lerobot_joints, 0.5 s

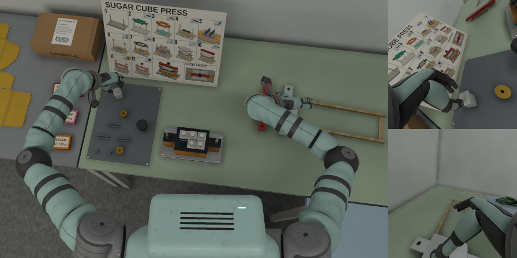R joints 59 44 -64 92 125 161 -87, 556 -305 119, 56 -30 -77, -27 -95 17, 81, tips 12 -17 100, 17 93 103, 3 96 102. L joints 52 61 -51 70 115 -56 -25, 583 329 75, 0 0 -100, -69 72 0, 24, tips 12 -21 105, 20 -58 106, 5 -58 105. Torso joints 263. Base. Camera 83 21 1234, 29 1 -96, 4 -100 0
{"right_j1.pos": 58.5, "right_j2.pos": 43.5, "right_j3.pos": -63.5, "right_j4.pos": 91.7, "right_j5.pos": 125.2, "right_j6.pos": 160.8, "right_j7.pos": -87.4, "right_grip.pos": 100, "right_thumb_x.pos": 12.2, "right_thumb_y.pos": -16.6, "right_thumb_z.pos": 100.0, "right_index_x.pos": 17.3, "right_index_y.pos": 93.1, "right_index_z.pos": 102.5, "right_middle_x.pos": 2.9, "right_middle_y.pos": 95.5, "right_middle_z.pos": 101.8, "left_j1.pos": 52.2, "left_j2.pos": 61.0, "left_j3.pos": -51.5, "left_j4.pos": 70.0, "left_j5.pos": 115.1, "left_j6.pos": -56.2, "left_j7.pos": -25.4, "left_grip.pos": 30, "left_thumb_x.pos": 12.2, "left_thumb_y.pos": -21.0, "left_thumb_z.pos": 104.6, "left_index_x.pos": 20.3, "left_index_y.pos": -58.0, "left_index_z.pos": 105.8, "left_middle_x.pos": 4.9, "left_middle_y.pos": -57.8, "left_middle_z.pos": 105.1, "t1.pos": 263.3, "forward.pos": 0.0, "left.pos": 0.0, "turn_left.pos": 0.0}

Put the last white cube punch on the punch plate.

{"right_j1.pos": 58.5, "right_j2.pos": 43.5, "right_j3.pos": -63.5, "right_j4.pos": 91.7, "right_j5.pos": 125.2, "right_j6.pos": 160.8, "right_j7.pos": -87.4, "right_grip.pos": 100, "right_thumb_x.pos": 12.3, "right_thumb_y.pos": -16.6, "right_thumb_z.pos": 100.0, "right_index_x.pos": 17.4, "right_index_y.pos": 96.3, "right_index_z.pos": 100.8, "right_middle_x.pos": 3.0, "right_middle_y.pos": 95.6, "right_middle_z.pos": 101.7, "left_j1.pos": 51.1, "left_j2.pos": 58.8, "left_j3.pos": -51.7, "left_j4.pos": 67.6, "left_j5.pos": 113.6, "left_j6.pos": -54.5, "left_j7.pos": -27.1, "left_grip.pos": 30, "left_thumb_x.pos": 12.2, "left_thumb_y.pos": -21.1, "left_thumb_z.pos": 104.6, "left_index_x.pos": 20.1, "left_index_y.pos": -58.5, "left_index_z.pos": 105.8, "left_middle_x.pos": 4.9, "left_middle_y.pos": -58.4, "left_middle_z.pos": 105.0, "t1.pos": 263.3, "forward.pos": 0.2, "left.pos": -0.2, "turn_left.pos": 0.0}
